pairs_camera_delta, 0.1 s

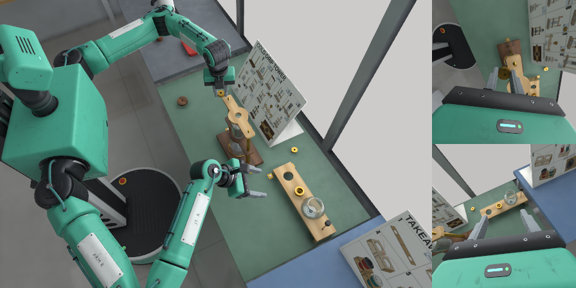R 140 125 918, 81 22 55, 11 85 -51, 74. L 20 -199 1119, 8 48 87, 100 -4 -7, 27. Base. Camera 1215, -8 -49 -87

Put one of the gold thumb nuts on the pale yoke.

R: position x=+0 y=-1 z=-1 rotation rx=+0.0 ry=+0.1 rz=+0.0 | L: position x=+22 y=-7 z=+1 rotation rx=-0.6 ry=-2.6 rz=-5.9 grip=-9 | base forward=+0 left=+0 turn_left=+0.0
